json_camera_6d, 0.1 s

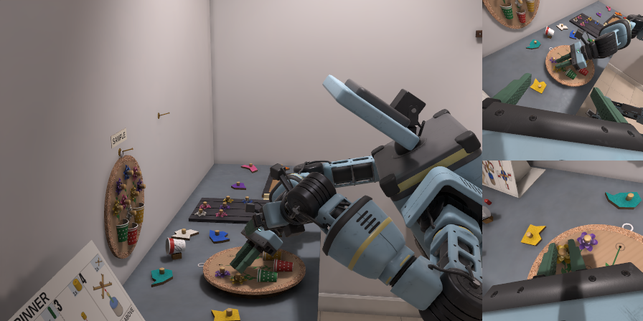R -8 277 1448, -65 73 -21, -52 -22 83, 22. L 73 143 1214, -28 37 89, 93 -11 34, 110. Base. Camera 1506, -1 -97 -26
{"right": {"position": [-0.008, 0.277, 1.448], "rotation": [-0.560, -0.644, -0.521, -0.517, -0.219, 0.827], "gripper": 0.022}, "left": {"position": [0.073, 0.143, 1.214], "rotation": [-0.226, -0.924, 0.310, 0.933, -0.114, 0.341], "gripper": 0.110}, "base": [0.000, 0.000, 0.000]}

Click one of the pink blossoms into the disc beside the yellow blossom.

{"right": {"position": [-0.013, 0.243, 1.476], "rotation": [-0.569, -0.648, -0.507, -0.494, -0.223, 0.840], "gripper": 0.025}, "left": {"position": [0.073, 0.143, 1.214], "rotation": [-0.226, -0.924, 0.310, 0.933, -0.114, 0.341], "gripper": 0.110}, "base": [0.000, 0.000, 0.000]}
